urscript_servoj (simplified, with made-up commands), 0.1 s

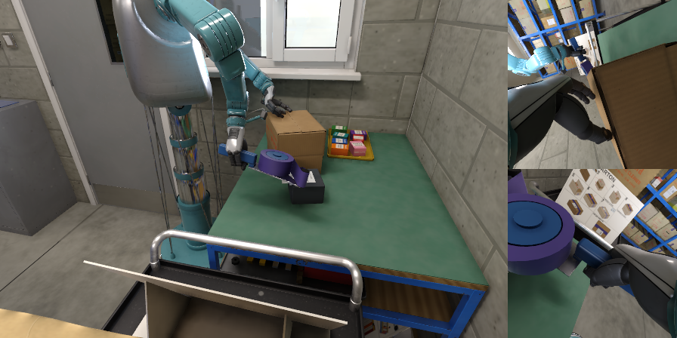R joints 38 76 -103 119 39 -79 -164, 135 -453 952, 12 0 -99, -63 -78 -7, 0, tips 34 69 103, 19 34 93, 6 36 68. L joints 58 0 -107 53 3 26 -13, 429 -185 1027, 57 -68 -45, 74 67 -7, 71, tips 16 -4 124, 23 -89 126, 4 -90 125. Torso joints 543. Base. Camera -95 -1238 1409, 29 82 -49, 94 -35 -3
right: servoj([0.6624, 1.3275, -1.7995, 2.0698, 0.6892, -1.3847, -2.8537])
right: rq_move(255)
right: set_thumb([0.034, 0.069, 0.103])
right: set_index([0.019, 0.034, 0.093])
right: set_middle([0.006, 0.036, 0.068])
left: servoj([1.0145, -0.0082, -1.8673, 0.9253, 0.0511, 0.4541, -0.2278])
left: rq_move(66)
left: set_thumb([0.016, -0.004, 0.124])
left: set_index([0.023, -0.089, 0.126])
left: set_middle([0.004, -0.090, 0.125])
set_torso([0.543])
set_base([0.000, 0.000, 0.0000])

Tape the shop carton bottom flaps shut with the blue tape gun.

right: servoj([0.6834, 1.3839, -1.7541, 2.1642, 0.6730, -1.3286, -2.7639])
right: set_thumb([0.029, 0.084, 0.090])
right: set_index([0.018, 0.030, 0.088])
right: set_middle([0.006, 0.037, 0.058])
left: servoj([1.0091, -0.0170, -1.8702, 0.9035, 0.0524, 0.4642, -0.2227])
left: rq_move(72)
left: set_thumb([0.023, -0.005, 0.125])
left: set_index([0.023, -0.088, 0.126])
set_base([0.000, 0.000, -0.0001])
